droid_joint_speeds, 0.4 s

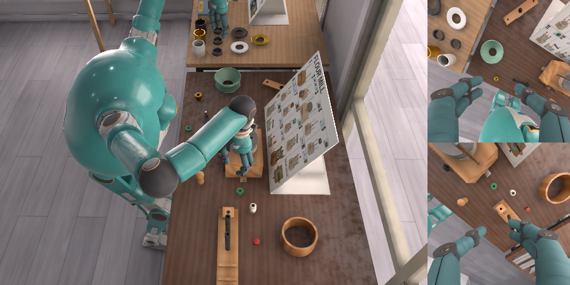R joints 133 84 -97 115 -65 95 -87, 410 -271 261, -8 -11 -99, 79 -61 0, 38, tips 0 -30 145, 12 24 146, -12 25 147. L joints 7 122 43 114 -51 99 -18, 342 315 345, 0 -1 -100, 45 -89 1, 54, tips 0 36 145, 12 -35 146, -12 -35 147. Torso joints 429. Base. Camera 413 -934 1221, -6 62 -79, 100 5 -3

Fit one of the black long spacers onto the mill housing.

[-0.37, 0.67, -0.04, 0.22, -0.32, -0.35, -0.74, 0.79, 0.000, 0.010, -0.004, 0.000, -0.008, -0.002, 0.000, -0.010, -0.003, 0.00, 0.00, 0.00, 0.00, 0.00, 0.00, 0.00, 0.57, 0.000, 0.000, 0.000, 0.000, 0.000, 0.000, 0.000, 0.000, 0.000, 0.000, 0.000, 0.000, 0.000]
